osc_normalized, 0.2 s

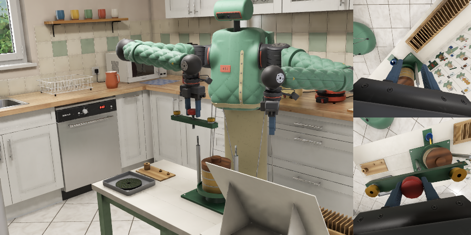R 826 9 361, 0 0 -100, 42 91 0, 47. L 859 350 319, 0 0 -100, 99 11 0, 46. Base. Camera 2415 627 762, -89 -39 -24, -39 92 -5

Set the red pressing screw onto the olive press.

[0.168, 0.330, 0.004, 0.000, 0.000, 0.000, 0.46, -0.002, -0.001, 0.002, 0.000, 0.000, 0.000, 0.16, 0.000, 0.000, 0.000]
